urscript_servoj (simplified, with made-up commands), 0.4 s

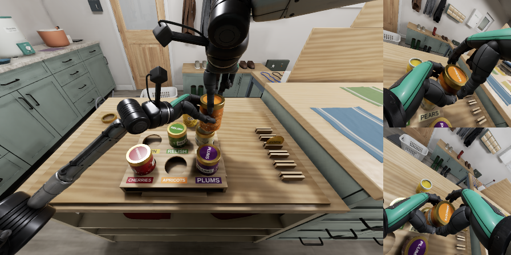R joints 148 30 -114 112 87 -76 88, 512 -57 247, 5 -3 -100, 98 -18 5, 82, tips 15 -2 124, 24 95 126, 7 95 126, -10 40 66, -21 39 59. L joints 50 34 -40 123 45 -51 87, 509 -57 202, 1 -91 -41, -100 0 -2, 65, tips 15 -10 124, 21 -90 125, 4 -90 125, -12 -88 121, -28 -103 103. Torso joints 183. Base. Head 0 30. Camera 179 0 434, 75 0 -67, 0 -100 0
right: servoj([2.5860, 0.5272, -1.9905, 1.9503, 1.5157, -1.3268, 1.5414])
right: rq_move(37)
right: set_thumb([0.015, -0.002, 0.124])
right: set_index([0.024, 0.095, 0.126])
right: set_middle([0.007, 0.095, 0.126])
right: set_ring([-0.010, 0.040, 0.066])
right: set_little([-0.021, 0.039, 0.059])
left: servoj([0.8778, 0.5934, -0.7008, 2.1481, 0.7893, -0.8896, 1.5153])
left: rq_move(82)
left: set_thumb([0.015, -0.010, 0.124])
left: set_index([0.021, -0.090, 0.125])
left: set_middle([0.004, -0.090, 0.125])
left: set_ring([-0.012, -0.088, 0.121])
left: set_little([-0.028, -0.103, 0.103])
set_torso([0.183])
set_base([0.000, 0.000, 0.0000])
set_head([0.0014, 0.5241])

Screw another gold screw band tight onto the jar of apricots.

right: servoj([2.5261, 0.6967, -1.9477, 1.9977, 1.5223, -1.1139, 1.0647])
right: rq_move(38)
right: set_thumb([0.014, -0.002, 0.124])
right: set_index([0.023, 0.095, 0.126])
left: servoj([0.8777, 0.5954, -0.6993, 2.1499, 0.7909, -0.8892, 1.5155])
left: rq_move(122)
left: set_thumb([0.018, -0.041, 0.118])
left: set_index([0.020, -0.073, 0.125])
left: set_middle([0.005, -0.080, 0.123])
left: set_ring([-0.012, -0.083, 0.121])
set_base([0.000, 0.000, -0.0003])
